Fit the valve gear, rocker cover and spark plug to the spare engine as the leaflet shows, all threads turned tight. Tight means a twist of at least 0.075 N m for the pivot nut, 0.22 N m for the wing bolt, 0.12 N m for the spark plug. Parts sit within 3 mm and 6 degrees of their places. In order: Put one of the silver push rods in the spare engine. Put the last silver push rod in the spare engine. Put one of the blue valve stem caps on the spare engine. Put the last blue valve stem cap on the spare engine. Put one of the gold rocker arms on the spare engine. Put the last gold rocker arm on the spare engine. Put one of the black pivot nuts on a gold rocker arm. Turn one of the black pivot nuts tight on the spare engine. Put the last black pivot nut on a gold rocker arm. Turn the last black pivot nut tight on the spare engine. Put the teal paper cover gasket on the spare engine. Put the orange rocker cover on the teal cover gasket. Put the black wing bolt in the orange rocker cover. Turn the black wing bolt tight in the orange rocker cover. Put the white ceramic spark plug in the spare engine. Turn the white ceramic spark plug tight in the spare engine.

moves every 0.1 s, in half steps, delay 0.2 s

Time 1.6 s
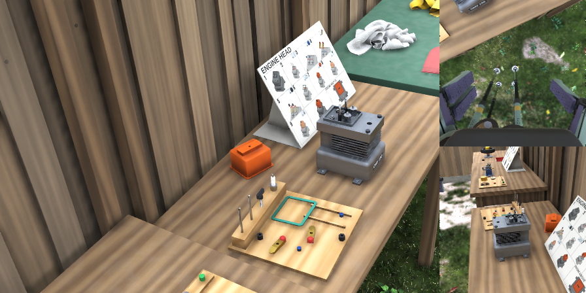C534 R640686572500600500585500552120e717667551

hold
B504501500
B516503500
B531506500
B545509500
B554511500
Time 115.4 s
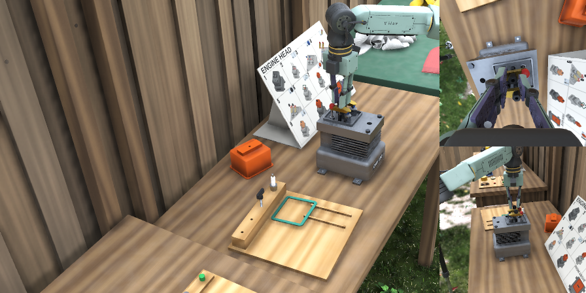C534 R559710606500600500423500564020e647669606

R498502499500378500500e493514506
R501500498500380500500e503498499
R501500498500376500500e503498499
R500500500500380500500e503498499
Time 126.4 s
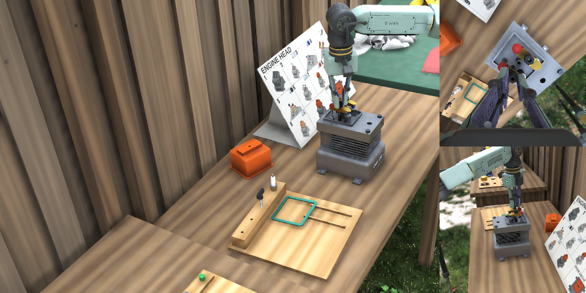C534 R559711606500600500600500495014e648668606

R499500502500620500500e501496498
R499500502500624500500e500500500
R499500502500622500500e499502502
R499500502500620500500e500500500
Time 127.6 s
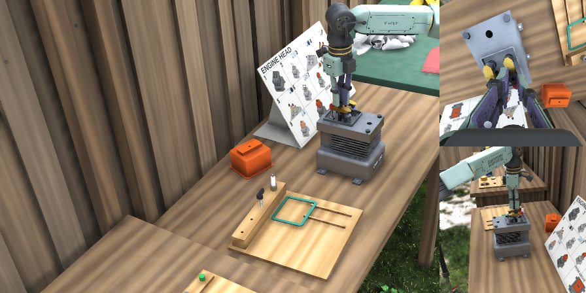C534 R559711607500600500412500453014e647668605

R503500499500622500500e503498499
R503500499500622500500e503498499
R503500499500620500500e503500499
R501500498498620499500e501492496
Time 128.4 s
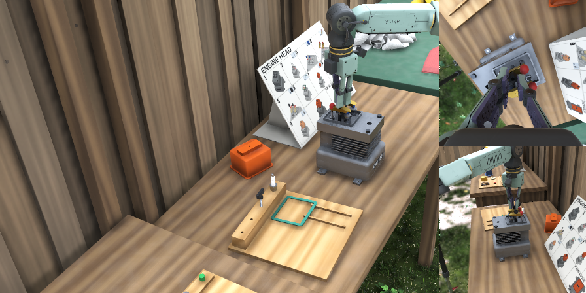C534 R560711606500600500459500591014e648665604

hold
hold
R500500500500500500510
R500500500500500500506
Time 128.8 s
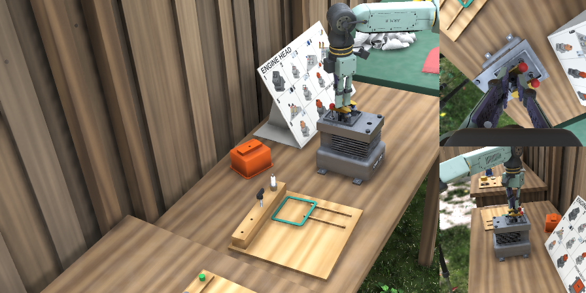C534 R560711606500600500470500595014e649662602

hold
hold
R500500500500486500500
R500500500500462500500
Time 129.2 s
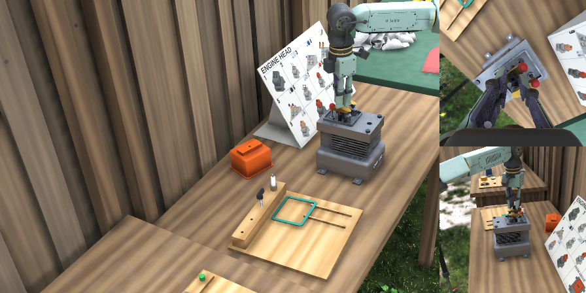C534 R560711606500600500470500595020e649662602

R497500501500430500500e494536521
R496500499500402500500
R496500499500386500500
R498500499500378500500
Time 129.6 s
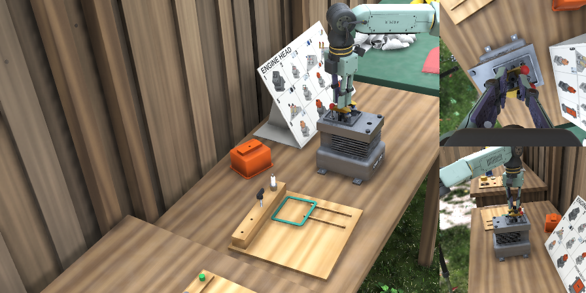C534 R559711606500600500440500580020e648666604

R500500500500378500500e490536515
R500500500500378500500e492522510
R501500498500378500500e497508503
R501500498500380500500e499504502
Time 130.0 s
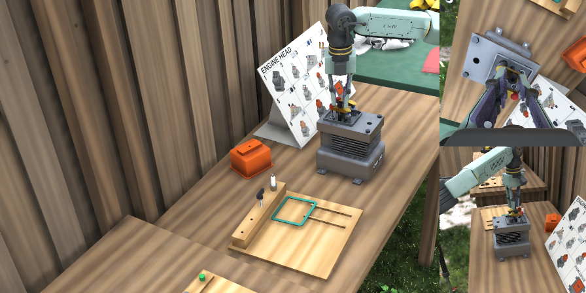C534 R559711606500600500400500506020e646675609

R500502500500378500500e501496498
R500500500500380500500e500500500
R500500500500378500500e503496499
R500500500500378500500e503498499
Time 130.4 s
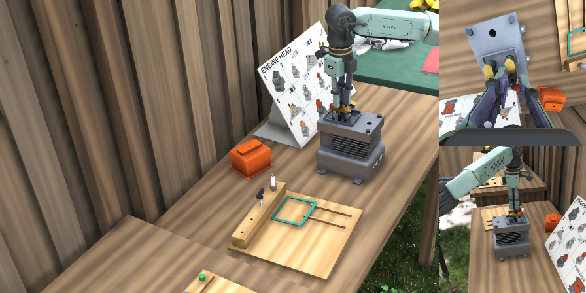C534 R559711606500600500431500428020e645676609

R500500500500378500500e503498499
R500500500500378500500e499506502
R500500500500380500500e499504502
R500500500500378500500e503498499
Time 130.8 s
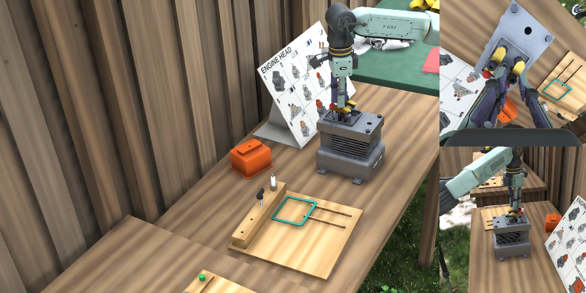C534 R559711606500600500510500400020e646675609

R500500500500378500500e502502501
R500500500500378500500e503496499
R500500500500380500500e500500500
R500500500500380500500e501496498
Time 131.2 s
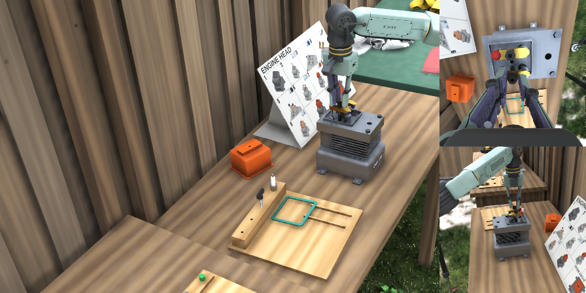C534 R559711606500600500583500444020e645676609

R500500500500378500500e499506502
R502500501500380500500e502502501
R503500499500392500500e499506502
R503500499500412500500e504490495
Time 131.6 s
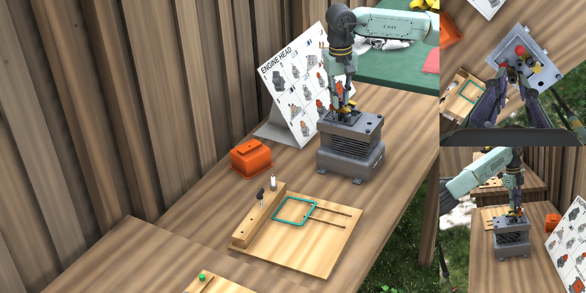C534 R559711606500600500596500527020e646676609

R501500498500442500500
R500500500500472500500
R500500500
hold
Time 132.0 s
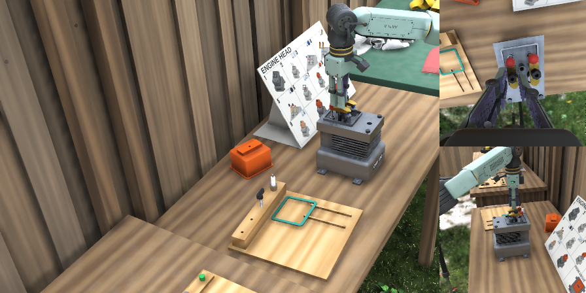C534 R560711606500600500569500573020e646675609

hold
R500500500500500500480
hold
hold
hold
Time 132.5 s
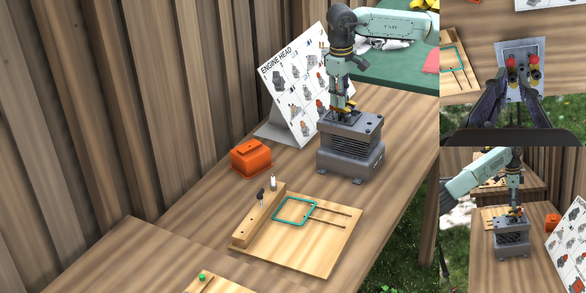C534 R560711606500600500568500574019e646676609

hold
hold
R500500500500514500500
R500500500500540500500e506476490
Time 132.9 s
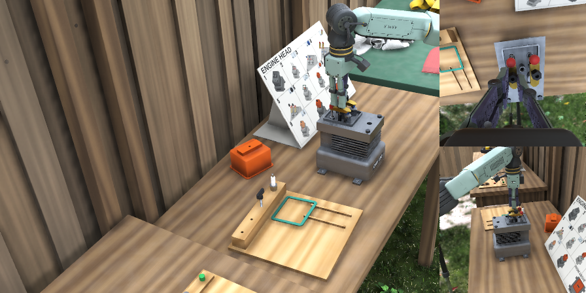C534 R559711606500600500567500574014e646676609

R500500500500570500500
R498500499500596500500
R498500499500614500500e506468485
R498500499500620500500e502478488
